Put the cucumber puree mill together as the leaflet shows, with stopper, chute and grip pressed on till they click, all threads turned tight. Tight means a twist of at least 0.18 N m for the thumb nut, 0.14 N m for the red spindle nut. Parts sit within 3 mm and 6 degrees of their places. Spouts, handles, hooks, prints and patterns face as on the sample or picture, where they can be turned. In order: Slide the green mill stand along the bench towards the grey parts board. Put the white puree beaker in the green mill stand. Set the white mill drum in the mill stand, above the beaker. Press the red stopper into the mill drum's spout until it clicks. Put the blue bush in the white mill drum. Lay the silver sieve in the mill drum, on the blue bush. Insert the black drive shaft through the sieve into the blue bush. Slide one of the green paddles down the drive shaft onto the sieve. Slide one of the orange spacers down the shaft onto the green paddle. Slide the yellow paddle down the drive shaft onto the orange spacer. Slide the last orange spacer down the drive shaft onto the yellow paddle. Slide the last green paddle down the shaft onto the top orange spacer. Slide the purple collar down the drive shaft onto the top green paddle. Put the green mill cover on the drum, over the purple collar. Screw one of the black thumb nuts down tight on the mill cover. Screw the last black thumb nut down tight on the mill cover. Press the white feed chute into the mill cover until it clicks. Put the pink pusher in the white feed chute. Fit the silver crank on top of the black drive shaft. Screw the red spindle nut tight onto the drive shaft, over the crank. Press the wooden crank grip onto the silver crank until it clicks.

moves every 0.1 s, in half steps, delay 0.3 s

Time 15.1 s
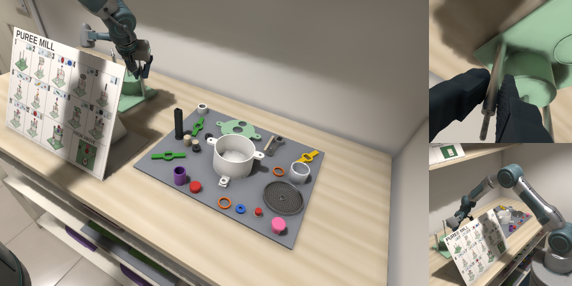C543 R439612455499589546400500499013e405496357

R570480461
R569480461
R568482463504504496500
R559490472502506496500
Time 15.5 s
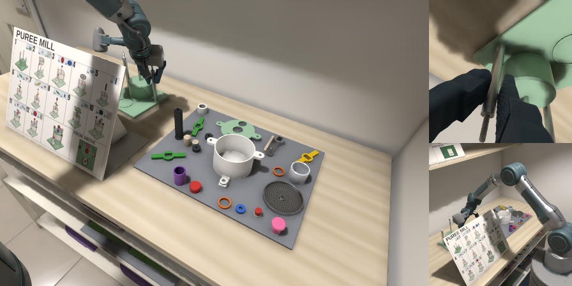C543 R451612448500589546400499502009e410496353

R527500483
hold
hold
R488498498500502500532
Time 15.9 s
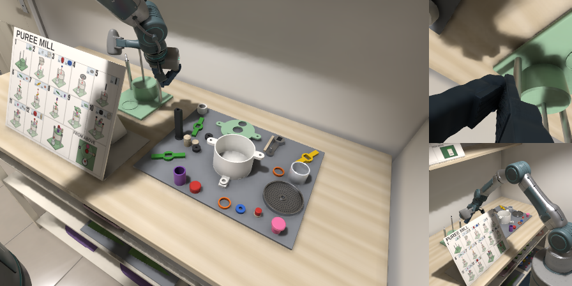C543 R462610442502588547400500504000e415495350

R478498501500506500500
R462496503500512500500
R452496507500514500500
R451498512500514500500
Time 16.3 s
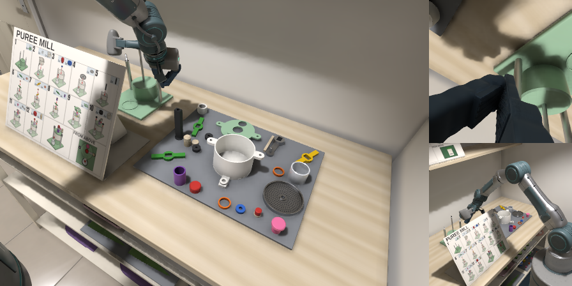C543 R460610442503588547400500506003e413494350

R458498519502512500500
R475498527500508500500
R495498533500504500500
R506500537
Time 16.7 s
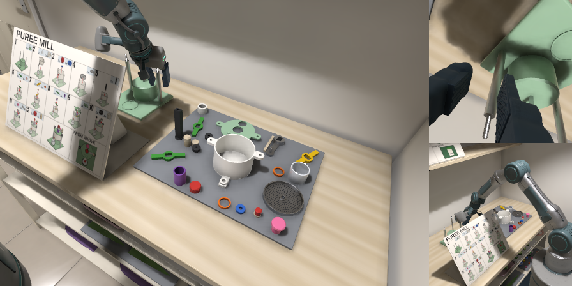C543 R450610445508588546401500516032e407492352

R508498535
R510496525
R512496512
hold
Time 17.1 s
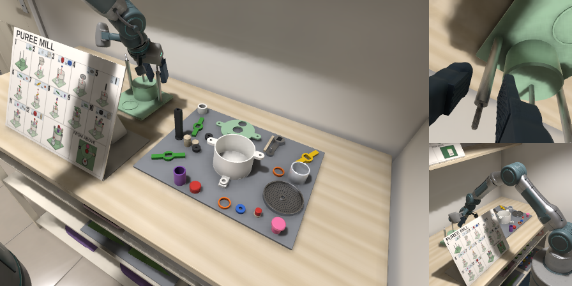C543 R450611453509588546402500518032e407496356

hold
R500498498
R500498498500500500468
hold
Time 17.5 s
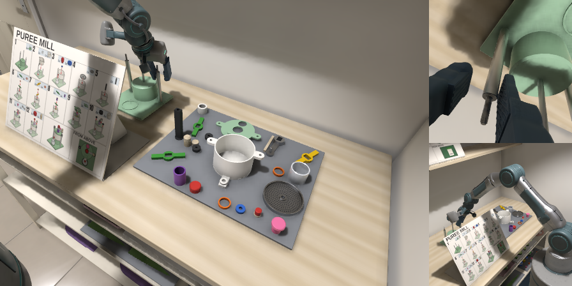C543 R452611455509588546402500518032e408497357

R500496498
hold
hold
hold
hold
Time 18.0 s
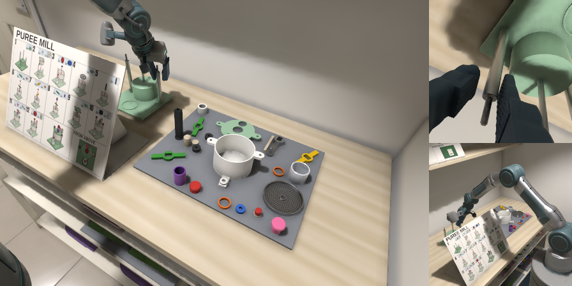C543 R453611455509588546402500518013e408498357

hold
R498496490
R503496481500502500500
R511496470500504500500
R516496458500504500500
